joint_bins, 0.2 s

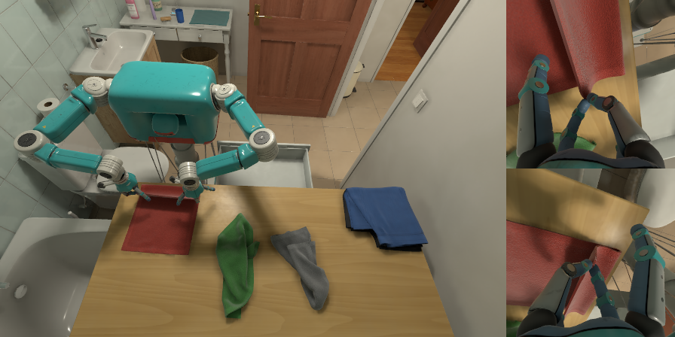R joints 76 44 -73 113 89 -85 -69, 372 -114 919, -9 4 -99, -88 47 10, 0, tips 0 -6 124, 75 0 122, 0 6 127, -75 0 122. L joints 87 52 -88 113 -84 72 -75, 385 152 920, -9 -5 -99, -88 -47 11, 0, tips 0 2 123, 77 0 122, 0 -10 123, -83 0 119. Torso joints 449. Base. Camera 883 376 1881, -57 2 -82, -3 100 4

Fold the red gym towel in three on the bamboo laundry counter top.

124 127 127 119 126 132 131 0 128 128 128 128 128 128 128 128 128 128 128 128 123 126 128 117 129 125 130 0 128 128 128 128 128 128 128 128 128 128 128 128 128 128 128 128
